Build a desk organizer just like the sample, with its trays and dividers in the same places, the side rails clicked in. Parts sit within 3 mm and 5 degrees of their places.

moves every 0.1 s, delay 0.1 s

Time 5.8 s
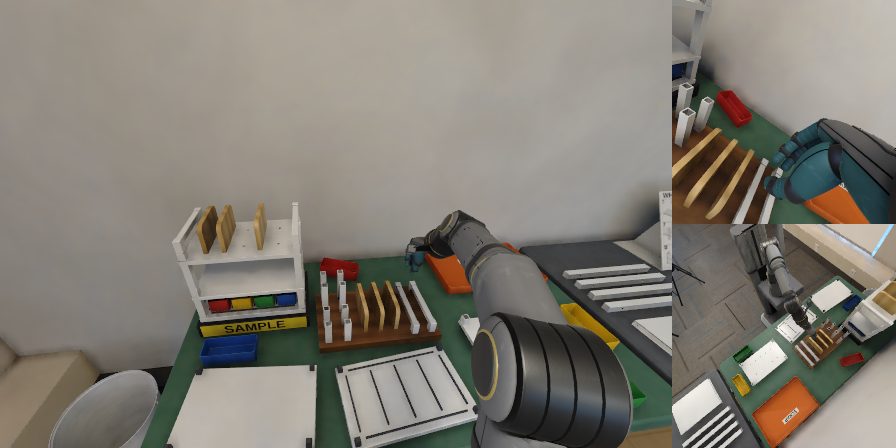C531 R546616388483598504501496600015t513526604i518553605m503555605e541557285

R478522528
hold
hold
hold
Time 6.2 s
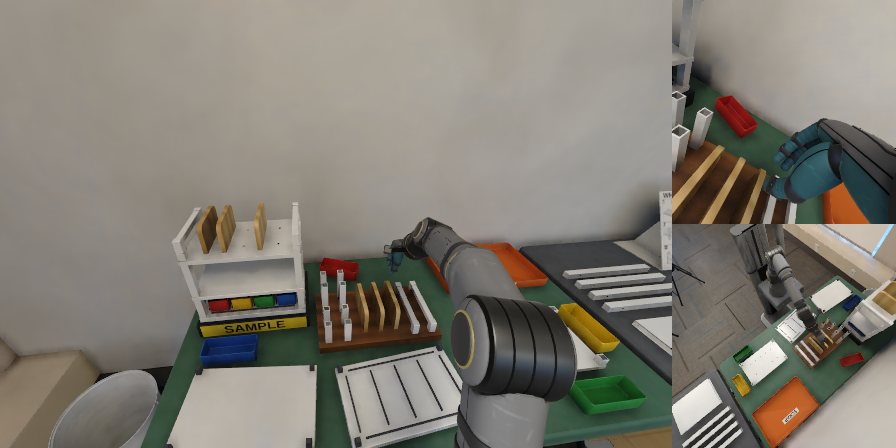C531 R537624398480598505505496600018t513524605i518555606m503555605e541561294

hold
hold
B501500500
B506503500
B513507500
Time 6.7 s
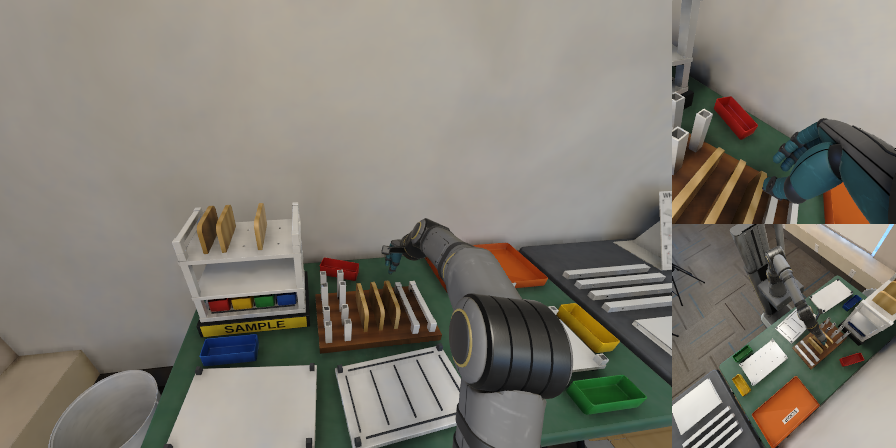C531 R537624399479598505505496600018t513524605i518555606m503555605e541562294

B515508501
hold
hold
R502498498
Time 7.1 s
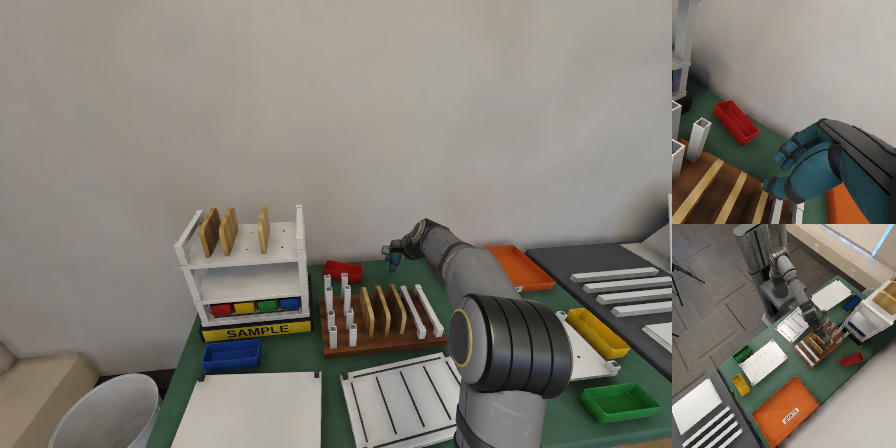C532 R535627398480598505503496600018t513524605i518555606m503555605e541564294

hold
hold
R494508513500502503500
R487516527501504506500
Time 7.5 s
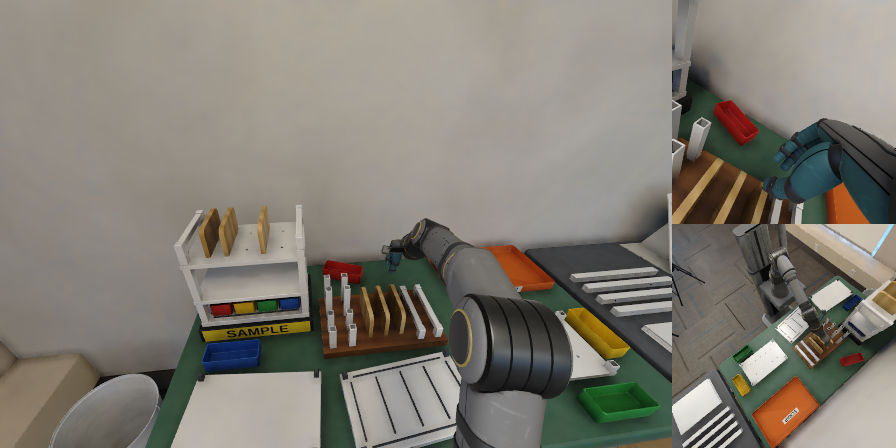C531 R538622397479598505504496600018t513524605i518555606m503555605e543559293

R479525541502506509500
R472531550502508511500
R468534552503509512500
R464537553503509512500
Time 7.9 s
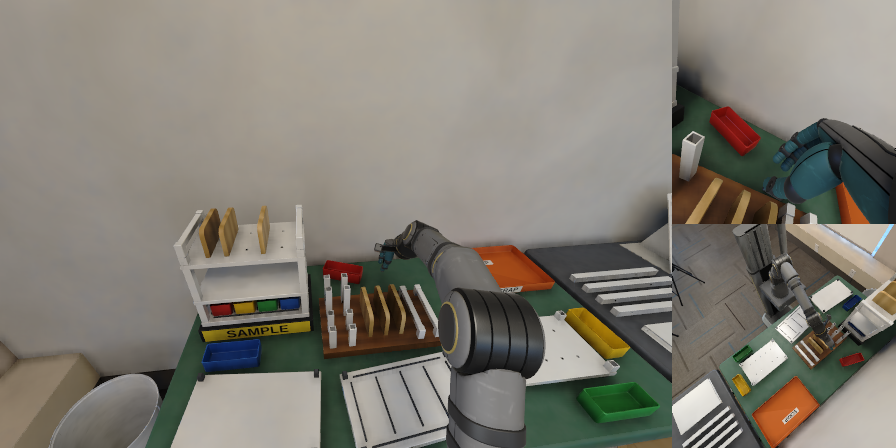C531 R533627407473596507509495599018t513524605i518555606m503555605e542565301

R462539551503509512500
R459540549503509512500
R457541546503509513500
R455541542503509512500
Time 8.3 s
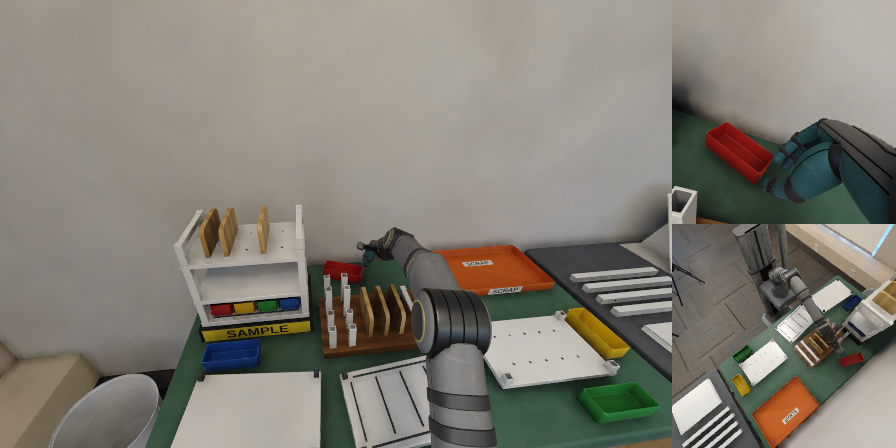C531 R522638422462592512519495598018t513524605i518555606m503555605e539578314

R457538536503508512500
R462532529503507510500
R473522519
hold
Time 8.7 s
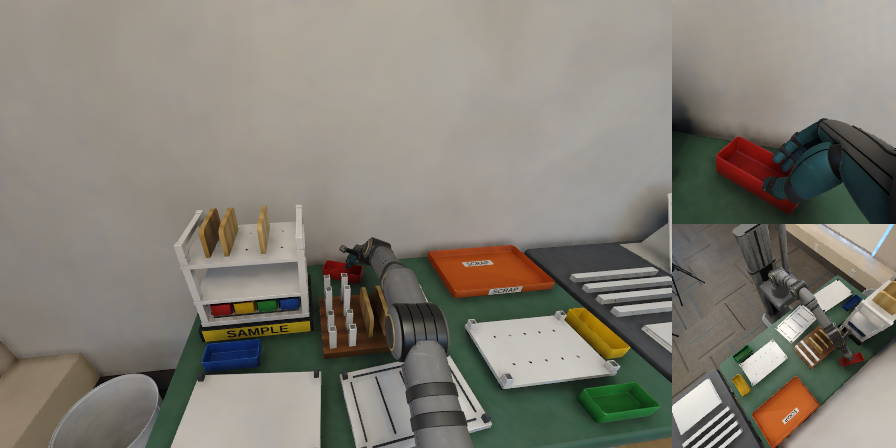C531 R509649433453587517527496596018t513524605i518555606m503555605e532595323

hold
hold
hold
hold
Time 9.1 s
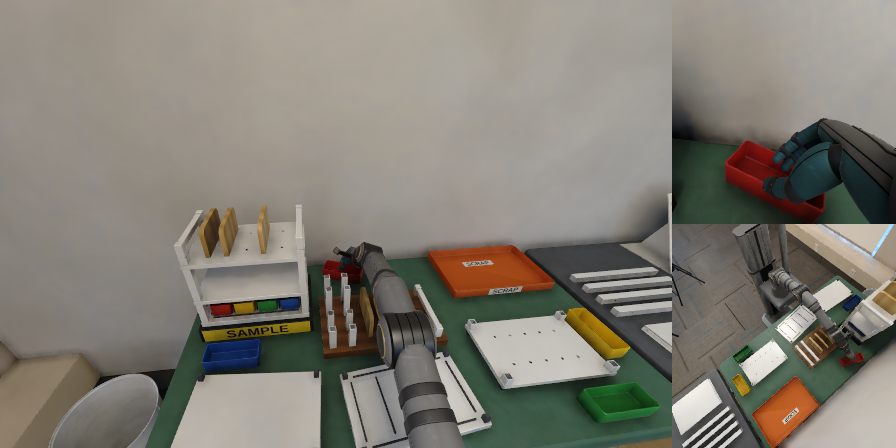C531 R505652436451585519529496595018t513524605i518555606m503555605e530601324

R502510501500501500500
R502520501
R503528501
R502530501
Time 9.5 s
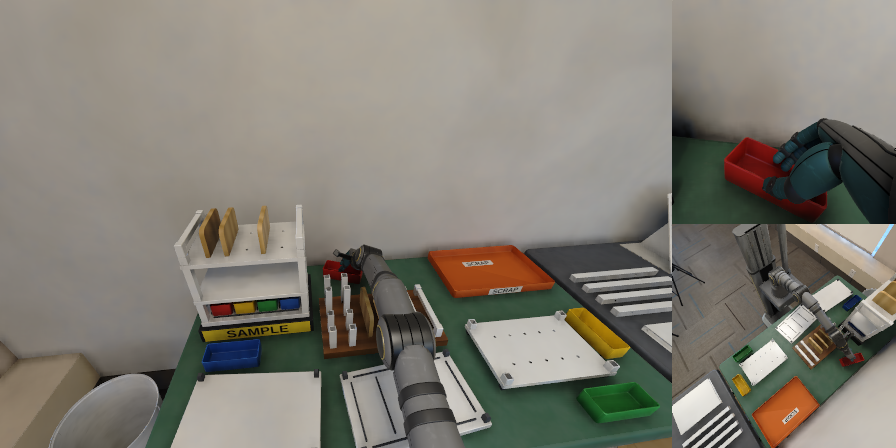C531 R506655436451585520530496595018t513524605i518555606m503555605e530602325

R502527500
R501522500
R500514500
R500508500
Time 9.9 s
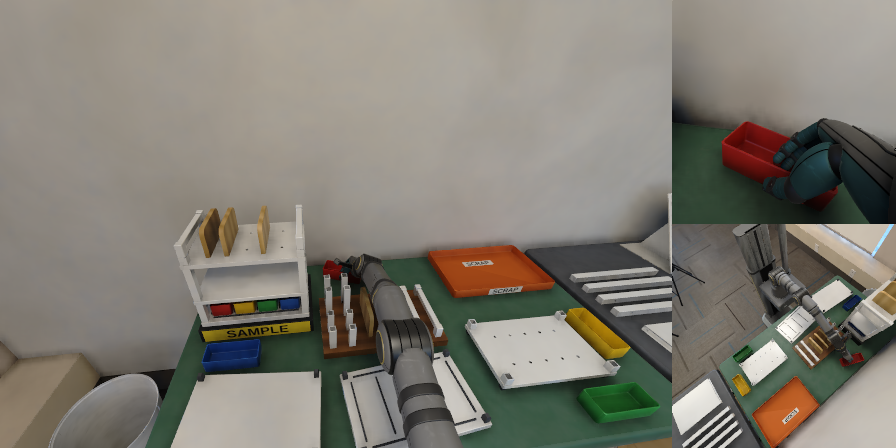C531 R506663436451585520530496595018t513524605i518555606m503555605e531607326

hold
Rt500503500i500496500m500497500
Rt500506500i500493500m500495500
Rm500494500
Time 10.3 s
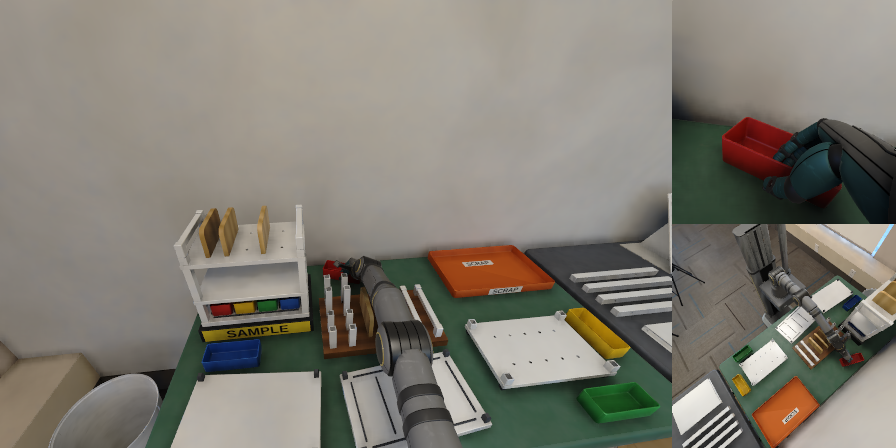C531 R506665437451585520530496595015t513525605i518553606m503554606e530609326

Rt500506500i500493500m500494500
Rt500505500i500493500m500494500
Rt500505500m500494500
Rt500506500i500495499m500494500
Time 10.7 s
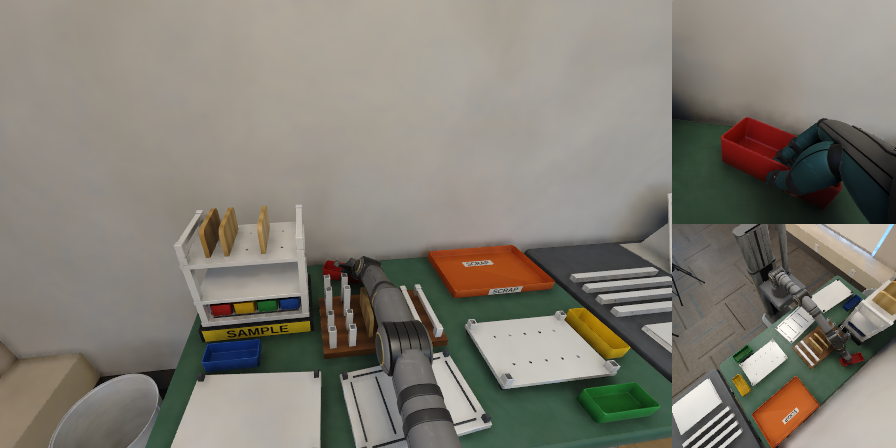C531 R506665437451585520530496595001t513532605i518545606m503546606e530609326

Rt500504498m500499499
Rt501508496i499493497m500499498
Rt501512494i499491496m500498497
Rt501512496
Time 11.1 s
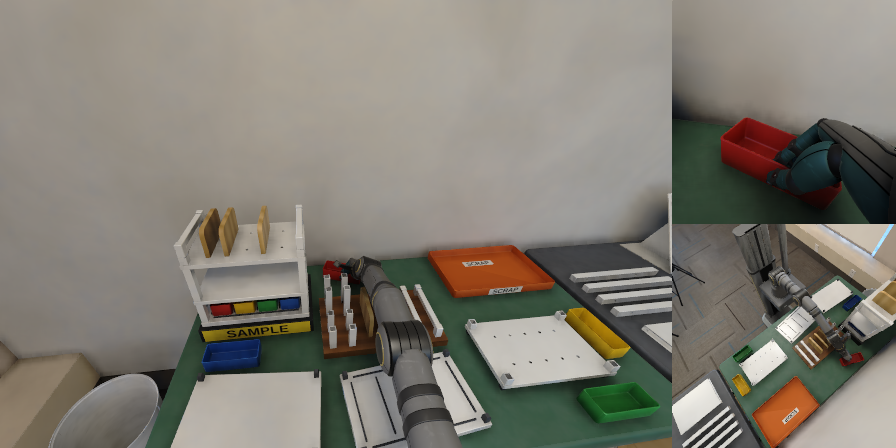C531 R506665437451585520530496595000t513532605i518543606m503545605e531609326

hold
hold
Ri499492497m501497499
hold
R501498500
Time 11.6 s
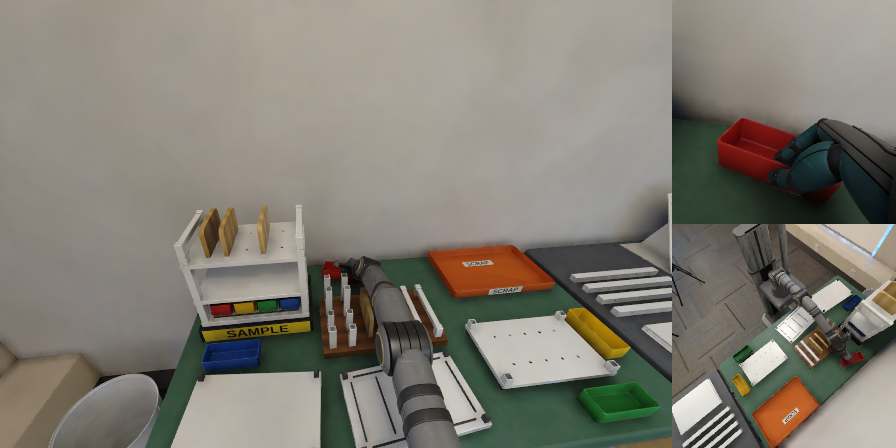C531 R506665437451585520530496595000t513533604i518544606m504546605e530609326

hold
hold
hold
hold
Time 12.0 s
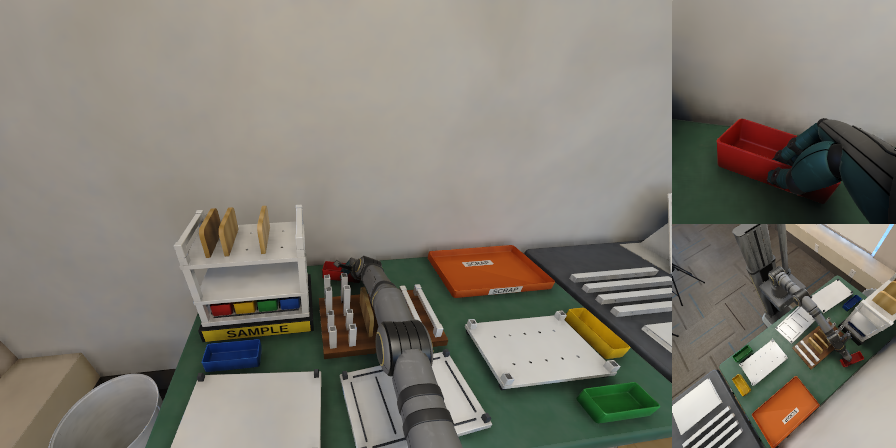C531 R506665437451585520530496595000t513533605i519544606m504546605e531609326

R500488500
R500476499500499500500
R501459498501496501500
R504447495501492501500
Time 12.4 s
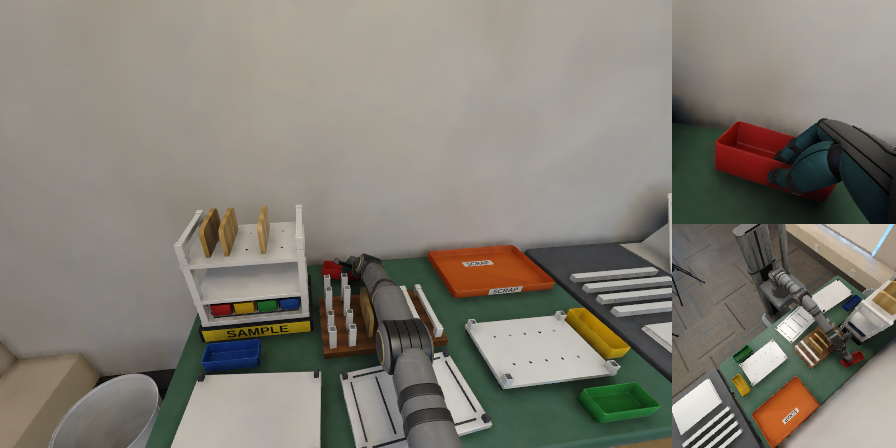C531 R506661437451585520530495595000t513533604i519544606m504546605e531607326

R509438490501485501500
R514434482501477501500
R516434471501471502500t502510496m500496498
R516437461502467502500
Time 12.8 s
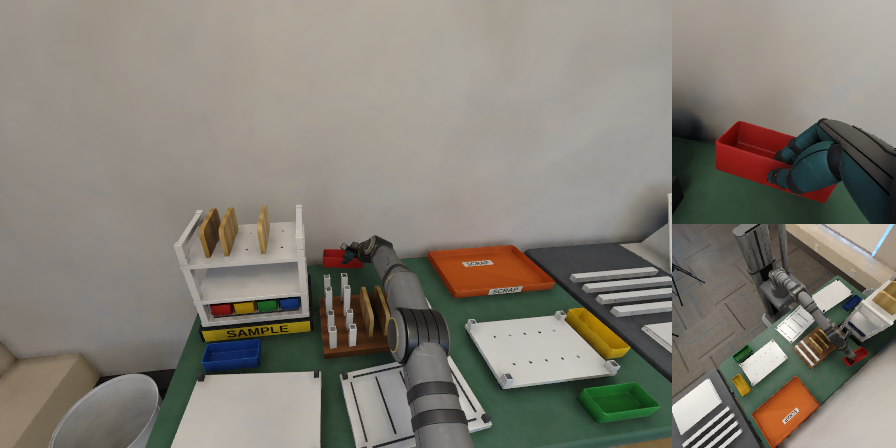C531 R508644433448584513516495599000t513533604i519544606m504546605e535598324

R514443450502465502500
R512450442503463502500
R510460434502463503500
R509468429502463503500
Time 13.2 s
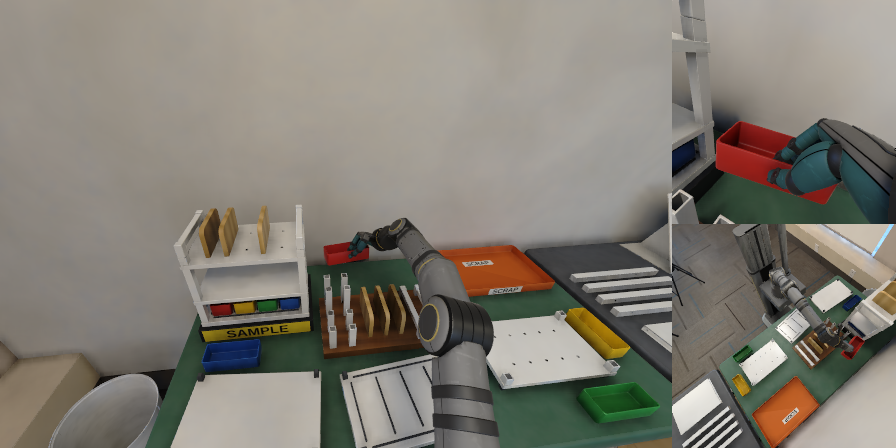C531 R512628419445583496482493598000t513533604i519544606m504545605e546587319

R509478425502463503500
R508486423502463502500
R508495422502463502500
R509501422501463502500
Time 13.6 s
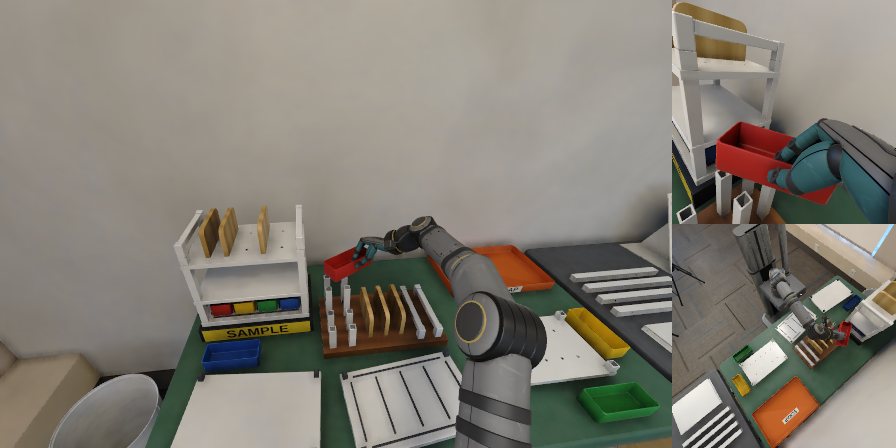C531 R515621397448583479448490585000t513533604i519544606m504545605e555577310

R510509422501463502500
R511514423501463503500
R511520425501463503500
R512525426501463503500
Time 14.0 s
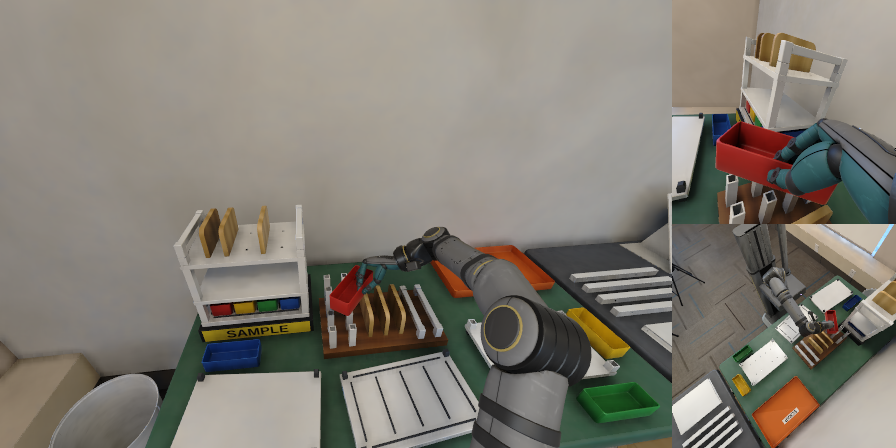C531 R518624374457583463422487561000t513533604i519544606m504545605e560572303

R513530428501463502500
R513534430501463502500
R514538432501463502500
R513540434501464502500
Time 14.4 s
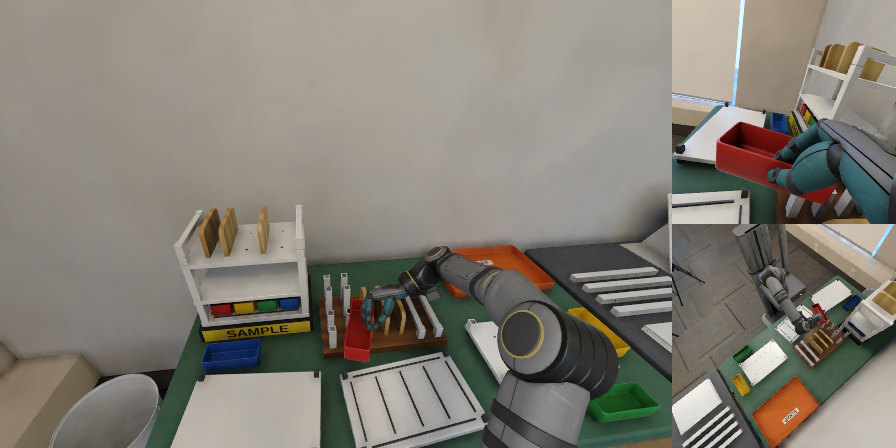C531 R522632353472583451405484528000t513533604i519544606m504545605e563570299

R512539441501467502500
R510535450501471501500t503511496
R507525466500480501500
hold
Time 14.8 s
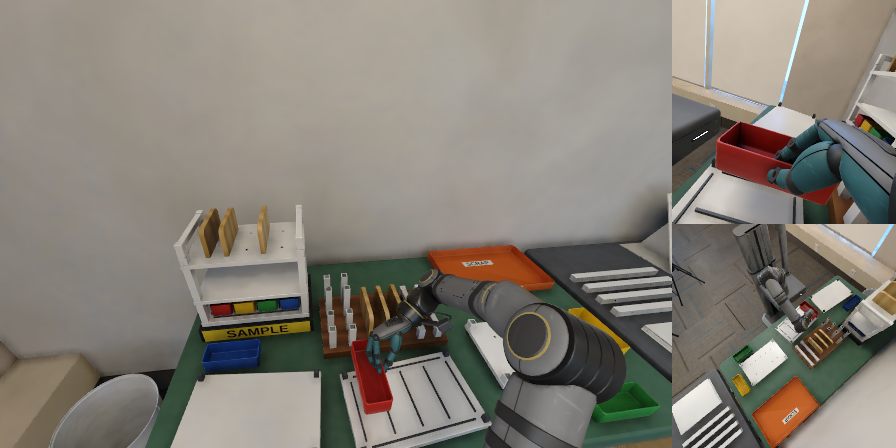C531 R526644336487583446402482496000t513533604i519544606m504545605e565570298

R502506491
hold
hold
hold
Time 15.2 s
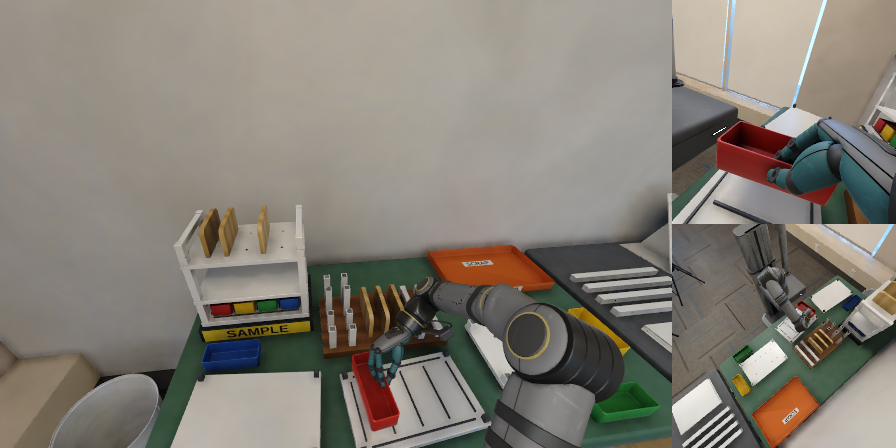C531 R526646332491583445402482489000t514533604i519544606m504545605e565571299

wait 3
R500500501
hold
hold
R500500500
hold
hold
R500506500498500499500
R500512501497500498500
R500521501
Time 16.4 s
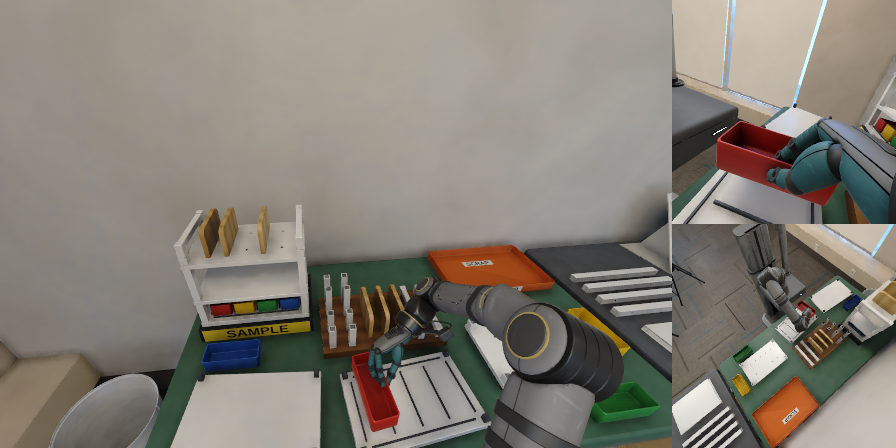C531 R526647332491583445402482489000t514533604i519544606m504545605e565571299

R501528501498500499500
R501531501
R501530501
R500524500
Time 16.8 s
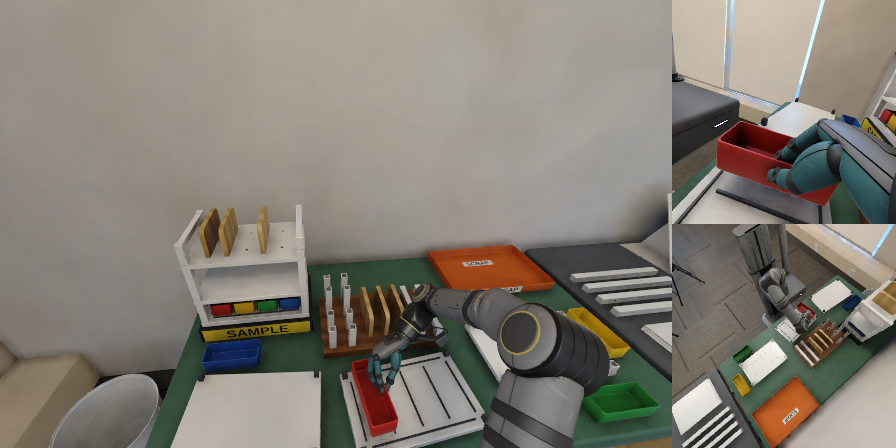C531 R526654332492581442402483490000t514533604i519544606m504545605e566575303

R500518500500500500500
R500511500
hold
hold
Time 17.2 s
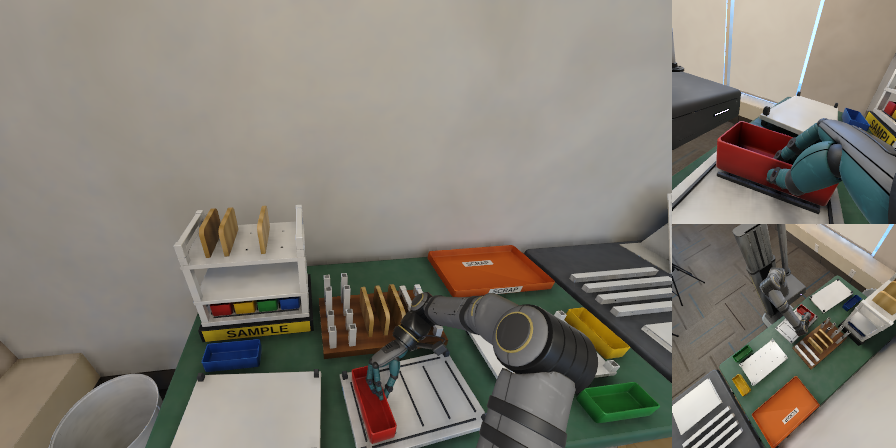C531 R526660332492581442402483490000t514533604i519544606m504545605e567579305

hold
R500500500
hold
Rt501508497i499493497m500498499
Rt500503499i499498499m500499500
Rt500499500i500501500m500501500
Rt500499500i500501500m500501500
Rt500498500i500502500m500502500
Rt500498500i500502500m500503500
